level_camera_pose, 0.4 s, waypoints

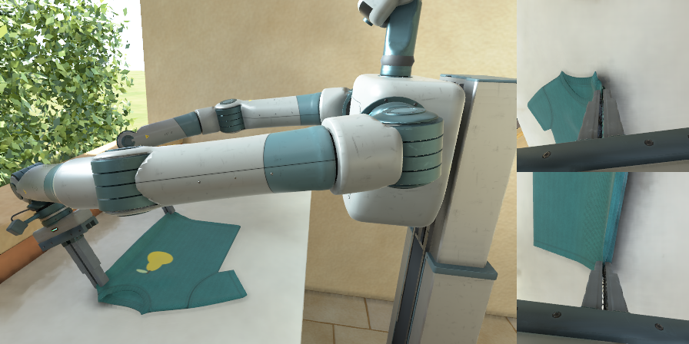R -280 501 1060, 47 88 -9, -86 48 15, 3. L -345 500 676, 48 88 -8, -86 48 15, 4. Base. Camera 1339, 1 32 95, 100 -3 0
R430625515547588491414548515003 L414625419548588492414548515004 B500500500

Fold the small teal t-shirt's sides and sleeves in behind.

R427629516550586492415551514004 L410629419551586491415551515004
